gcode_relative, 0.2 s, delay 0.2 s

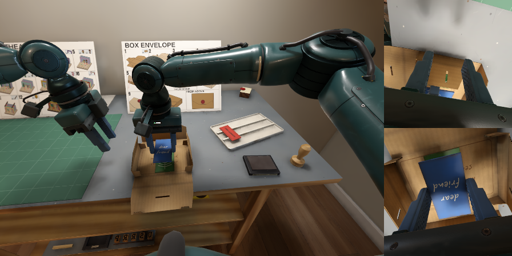R 431 42 59, 0 1 -100, 0 100 1, 49. L 437 184 96, 0 -20 -98, 100 0 0, 40. Base. Head -6 38. Camera 115 -9 373, 78 -8 -62, -10 -99 0

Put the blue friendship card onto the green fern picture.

T1 G91 G1 X-0.1 Y0.1 Z-9.7 A0.0 B0.0 C0.0 S63.4
